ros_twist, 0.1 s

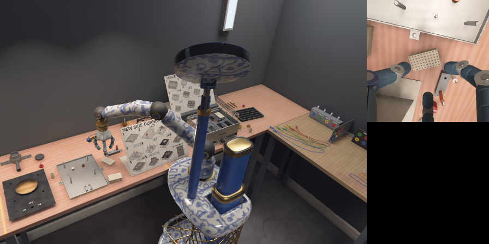R 444 432 106, 0 -1 -100, 96 -30 0, 57, tips 0 -37 146, 32 18 146, -31 18 146. Base. Camera -814 814 1202, 66 -49 -57, -55 -83 8

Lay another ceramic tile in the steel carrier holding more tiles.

twist: {linear: {x: 0.000, y: 0.003, z: -0.009}, angular: {x: 0.00, y: 0.00, z: 0.00}}
gripper: {position: 0.059}
thumb: {thumb_x: 0.000, thumb_y: -0.015, thumb_z: 0.000}
index: {index_x: 0.015, index_y: 0.009, index_z: 0.000}
middle: {middle_x: -0.014, middle_y: 0.009, middle_z: 0.000}
cmd_vel: {linear: {x: 0.000, y: 0.000}, angular: {z: 0.00}}
